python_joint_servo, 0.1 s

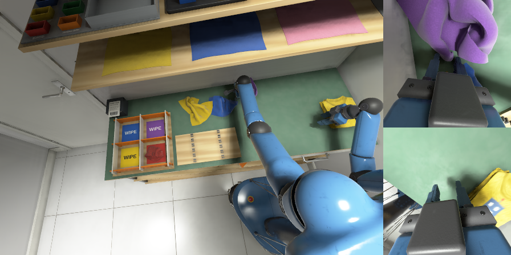R joints 10 1 123 19 -112 -51, 450 -211 102, 22 27 -94, 77 -64 -1, 42. L joints -3 45 40 -1 -70 -88, 733 189 19, 26 0 -96, -96 1 -26, 38. Torso joints 647. Base. Camera 112 444 1044, 39 6 -92, -11 -99 -11
right.servo_j([0.168, 0.009, 2.144, 0.328, -1.955, -0.885])
right.gripper.move(0.042)
left.servo_j([-0.044, 0.784, 0.697, -0.011, -1.215, -1.530])
left.gripper.move(0.038)
torso.move(0.647)
base.move(0.000, 0.000, 0.000)

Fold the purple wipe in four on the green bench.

right.servo_j([0.168, 0.010, 2.143, 0.328, -1.955, -0.884])
left.servo_j([-0.044, 0.788, 0.685, -0.011, -1.208, -1.530])
left.gripper.move(0.031)
base.move(0.000, 0.000, -0.001)
